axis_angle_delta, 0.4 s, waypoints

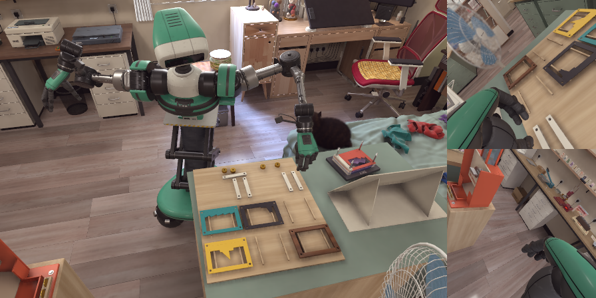R 327 -449 309, 0 0 -100, 76 -65 0, 96, tips 15 -12 123, 21 106 124, 4 106 125, -13 107 122, -28 104 102. L 413 526 128, 0 0 -100, -98 -18 0, 24, tips 15 -27 125, 24 -67 125, 7 -66 125, -10 -40 66, -21 -39 60. Base. Camera 1248 294 925, -75 -7 -66, -9 100 0

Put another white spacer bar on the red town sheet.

right position: 0.0 0.0 0.0; thumb: 0.0 0.0 0.0; middle: 0.0 0.0 0.0
left position: 2.2 -11.4 -3.0; rotation: -0.01 -0.01 -1.00 40.0; gripper: 2.5; thumb: 0.0 0.0 0.0; index: 0.0 0.0 0.1; middle: 0.0 -0.1 0.0; ring: 0.0 0.0 0.0; little: 0.0 0.0 0.0
base: 0.0 0.0 0.0
